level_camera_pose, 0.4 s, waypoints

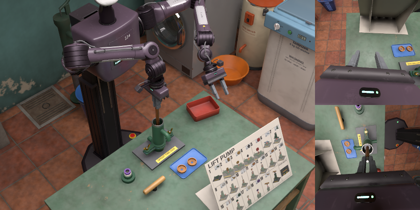R -37 1234 1220, 0 100 0, -64 0 76, 9. L 273 1336 1383, 38 70 -61, -85 0 -53, 46. Base. Camera 1547, -2 71 70, 100 3 0
R491809555500600500436500576009 L568834596538570439415500447046 B500500500

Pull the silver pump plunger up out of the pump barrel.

R492783558499600500434500575000
